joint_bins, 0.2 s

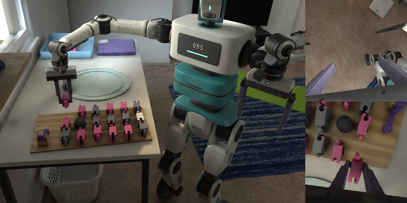R joints 93 65 -99 77 -87 84 -42, 496 -473 95, 1 0 -100, 80 -60 0, 38. L joints 2 119 15 122 123 -89 35, 319 353 276, 0 0 -100, 0 -100 0, 128. Torso joints 372. Base. Camera 1151 555 821, -67 -52 -53, -63 78 3

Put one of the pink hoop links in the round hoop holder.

129 145 130 129 127 133 117 1 128 128 128 128 128 128 128 255 128 128 128 128
